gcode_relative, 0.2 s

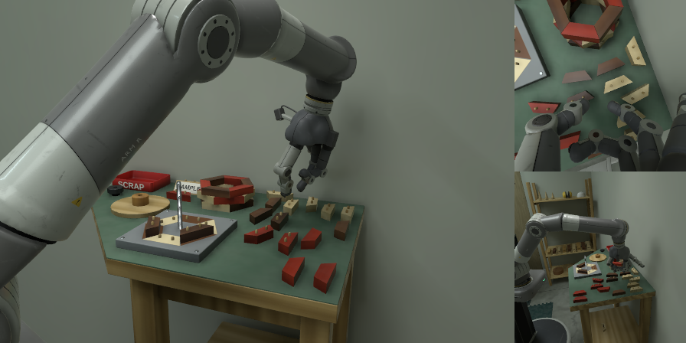R 713 18 83, 2 26 -97, 99 -11 -1, 30, tips 0 -31 176, 30 126 155, 0 23 178, -30 -25 119. Camera -17 -446 336, 76 60 -25, 62 -78 1

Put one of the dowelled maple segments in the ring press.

G91 G1 X26.4 Y-32.1 Z0.0 A0.1 B0.3 C-21.2 S30.5
